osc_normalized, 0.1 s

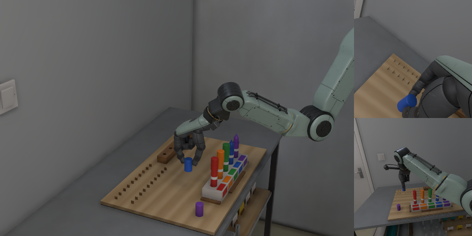R 475 466 176, 0 0 -100, 98 20 0, 9, tips 19 35 149, 21 74 150, 8 53 77, -14 50 69. Base. Camera -293 1582 899, 54 -74 -39, -81 -59 0

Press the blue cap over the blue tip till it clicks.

[-0.006, -0.136, 0.032, 0.000, 0.000, 0.000, 1.00, 0.000, 0.000, 0.000, 0.000, 0.000, 0.000, 0.000, 0.000, 0.000, 0.000, 0.000, 0.000, 0.000, 0.000, 0.000]
